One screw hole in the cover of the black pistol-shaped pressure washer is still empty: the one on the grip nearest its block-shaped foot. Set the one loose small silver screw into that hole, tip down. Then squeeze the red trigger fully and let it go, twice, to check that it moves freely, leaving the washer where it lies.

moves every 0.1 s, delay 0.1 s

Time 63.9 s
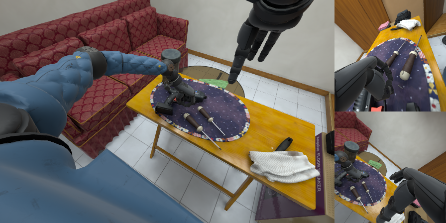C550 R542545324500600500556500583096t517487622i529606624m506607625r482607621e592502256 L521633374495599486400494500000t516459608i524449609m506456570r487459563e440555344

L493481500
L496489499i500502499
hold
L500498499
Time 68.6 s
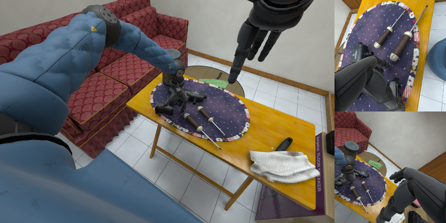C550 R542545324500600500556500583096t517487622i529606624m506607625r482607621e592502256 L507636369449585486419447476071t517513622i529395624m506456575r487459566e459532345

L502499496
L502498496
L502498496e506499499
L502498497e506500499
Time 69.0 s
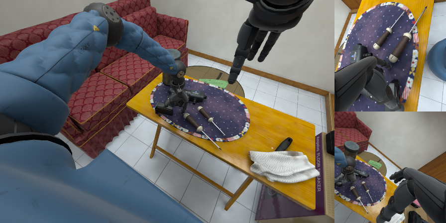C550 R542545324500600500556500583096t517487622i529606624m506607625r482607621e592502256 L508637368449585486419447476071t517513622i529395624m506456575r487459566e461531345

L502498497e506500499
hold
L501498498
L500498499
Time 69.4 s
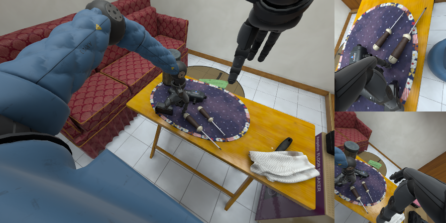C550 R542545324500600500556500583096t517487622i529606624m506607625r482607621e592502256 L508636368449585486419447476071t517513622i529395624m506456575r487459566e462531345

L499498500
L498498501
L498498502
L498499503e495508501
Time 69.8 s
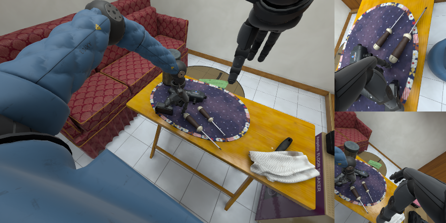C550 R542545324500600500556500583096t517487622i529606624m506607625r482607621e592502256 L508636369449585486419447476071t517513622i529395624m506456575r487459566e461531345

L499499503e495511502
L500498503e497509501
L500498502e498508501
L500498501
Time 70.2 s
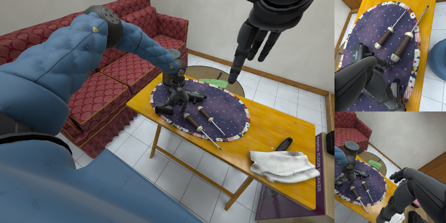C550 R542545324500600500556500583096t517487622i529606624m506607625r482607621e592502256 L507636371449585486419447476071t517513622i529395624m506456575r487459566e459534345

hold
hold
hold
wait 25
L500491499t500493502i499505501
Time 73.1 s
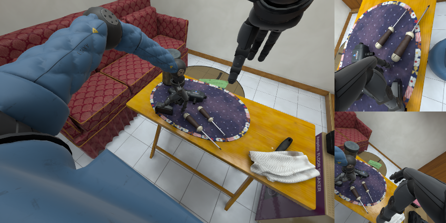C551 R541547322500600500555500583096t517487622i529606624m506607625r482607621e591504255 L506638369449585486419447476071t517513622i529395624m506456575r487459566e457536344

L500484499t500486502i499512501e494496500
L501479498500501499500t500483499i498516499e493492500
L502479497500501498500t500487495i499513495e492492500
L505484498500502495500t500488488i499513487e489499501
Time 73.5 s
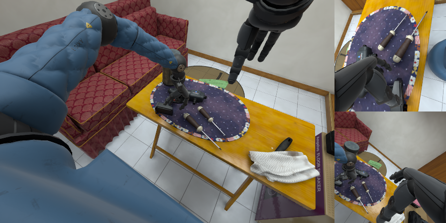C550 R542545324500600500556500583096t517487622i529606624m506607625r482607621e592502256 L508629371450586486418448477045t517496621i527412623m506456575r487459566e455530345

L509490498500504491500t500488486i499512486
L511498497500505487500t500489489i499510490
L514502498500506485500t500490495i499510496
L514504498500507484500t500490499i499510500
